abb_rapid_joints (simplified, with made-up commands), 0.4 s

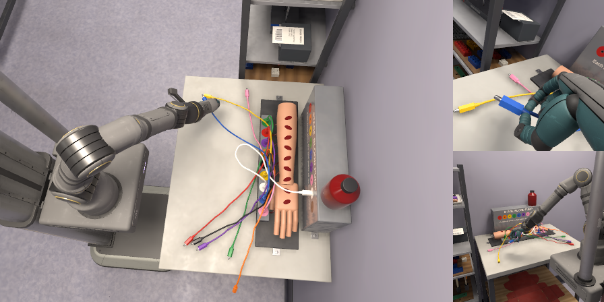R joints 8 24 52 127 56 -11 -39, 374 328 927, -12 37 -92, 93 37 3, 0, tips 14 31 90, 16 46 91, 6 37 54. Torso joints 551. Base. Camera 486 -191 1901, -4 35 -94, 100 8 -1
MoveAbsJ [8.1,23.5,52.3,126.9,55.6,-10.9,-38.8], v10, fine, tool0;
g_MoveTo 0.0;
Set_thumb [14.5,31.1,89.9];
Set_index [15.7,46.2,90.7];
Set_middle [5.6,36.6,53.8];
Set_torso [551.4];
Set_base [0.0,0.0,0.0];

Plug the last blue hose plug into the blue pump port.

MoveAbsJ [-3.1,16.5,45.3,116.1,96.7,-43.1,-44.6], v300, fine, tool0;
Set_thumb [16.4,42.0,84.9];
Set_index [17.2,37.7,86.3];
Set_middle [5.6,37.1,53.5];
Set_base [0.2,0.0,0.0];
